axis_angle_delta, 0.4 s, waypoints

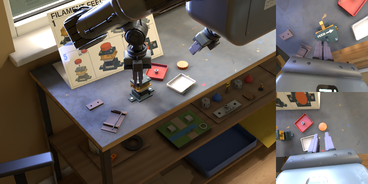R 389 -215 125, 54 5 -84, 9 -100 0, 22. L 405 48 91, 0 0 -100, -57 -82 0, 7. Base. Camera -629 799 1148, 61 -44 -66, -60 -80 -2

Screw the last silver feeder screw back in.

right position: 0.0 0.0 0.0
left position: 0.1 0.0 0.1; rotation: 0.00 -0.01 -1.00 52.8; gripper: 0.0
base: 0.0 0.0 0.0
